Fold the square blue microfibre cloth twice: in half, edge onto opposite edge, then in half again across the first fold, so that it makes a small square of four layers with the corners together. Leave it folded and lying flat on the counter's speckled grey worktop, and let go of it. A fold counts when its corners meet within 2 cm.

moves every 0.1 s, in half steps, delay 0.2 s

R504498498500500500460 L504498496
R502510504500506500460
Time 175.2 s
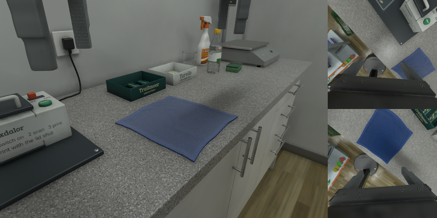C526 R540511380500600500495500600110e588472432 L472512312500600500495500600110e532478273

R499530514500514500460
R495558526500526500460
R494582540500538500460
R494596546500542500460
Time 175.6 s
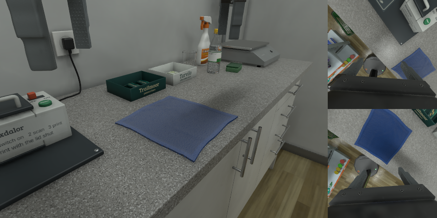C526 R539519383500600500506500600077e592476431 L472512312500600500495500600110e532478273

R491600547502544502461
R492600545502546502500
R492598545502546500500
R489592547502542500500
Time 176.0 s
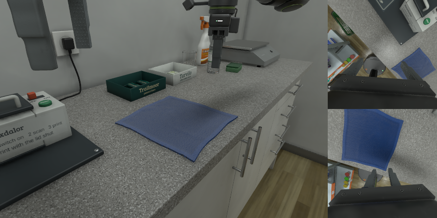C526 R536541394500600499539501592024e602492427 L472512312500600500495501600110e532478273

R489586547502536502500
R492572545502524502500
R492554539
R493530525
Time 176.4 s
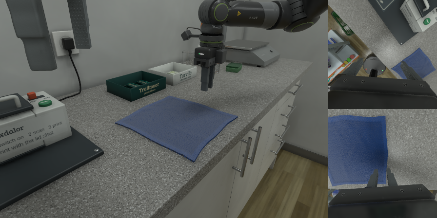C526 R534560404500600500562500579024e606504420 L472513312500600500495500600110e532478273

R497510510
R500498500500500500500
hold
hold
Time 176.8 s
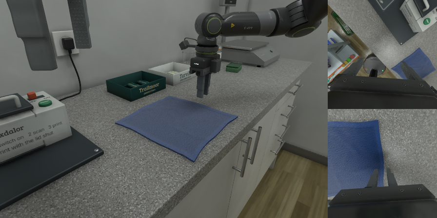C526 R533565408500600500562500578024e606506419 L472512312500600500495501600110e532478273

R502504498
R502516498
R500526498
R500532498
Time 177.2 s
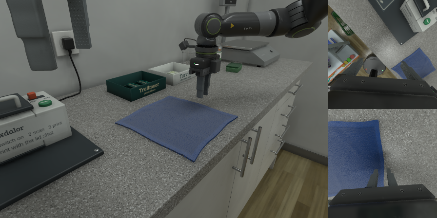C526 R533566408500600500562500578024e606507418 L472513312500600499495501600110e532478273

R500532496
R502524498
R502514498
R502510498
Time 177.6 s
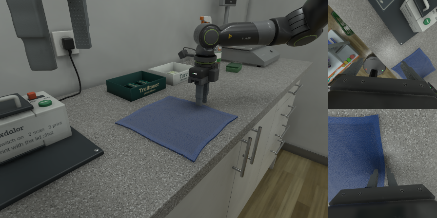C526 R533573408500600500562500578024e606512414 L472513312500600500495501600110e532478273

R502506498
hold
hold
R502506498500500500476
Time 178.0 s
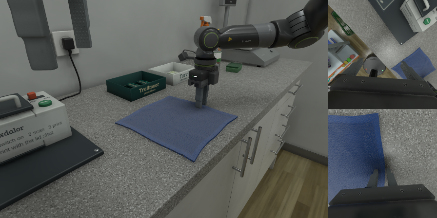C526 R533574408500600500562500578024e606513413 L473512312500600500495500600110e532478273

hold
hold
hold
hold
hold
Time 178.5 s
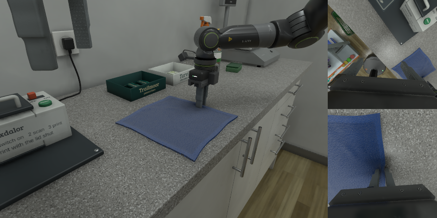C526 R532574407499600499562501579004e606513413 L472513311500600500495500600110e532477273

hold
hold
hold
R506504501
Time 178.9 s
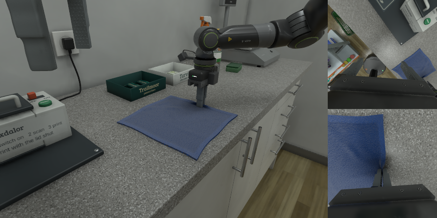C526 R532574407499600499562501579004e606513413 L472512312500600500495500600110e532477273

R502498498
R499488492
R492478483
R486470477
R483468472
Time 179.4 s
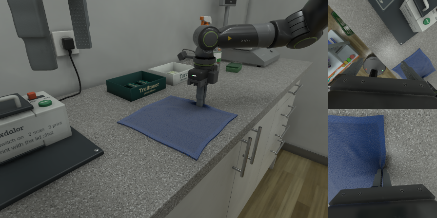C526 R531572406500600500562500578004e605513413 L472512312500600499495501600110e532478273

R481472468
R477480466
R475490465
R475498463
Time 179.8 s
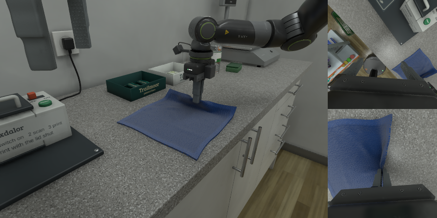C526 R526567400500600500562500579004e599516411 L472512312500600500495500600110e532478273

R475502463
R475506463
R477508464
R481506468
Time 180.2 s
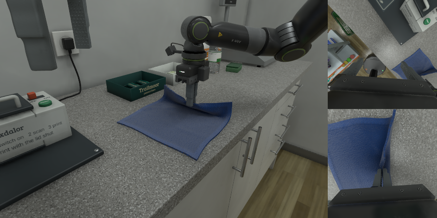C526 R520567392500600500562500578004e592523403 L472512312500600499495501600110e532478273

R484504476
R488502483
R491500485
hold
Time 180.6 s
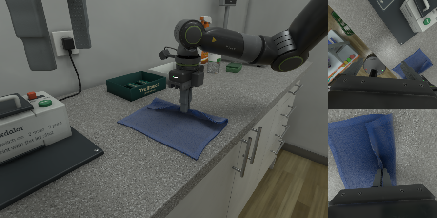C526 R516569387500600500562500578004e588527396 L472512312500600500495500600110e532478273

hold
hold
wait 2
R504498496
hold
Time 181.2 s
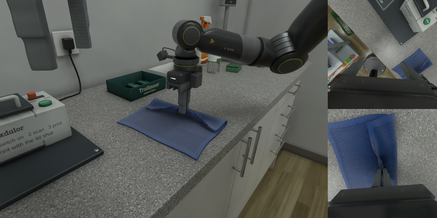C526 R515569386500600500562500578004e587527395 L472512312500600500495501600110e532478273

hold
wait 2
R493492485
R483488472
R472486459
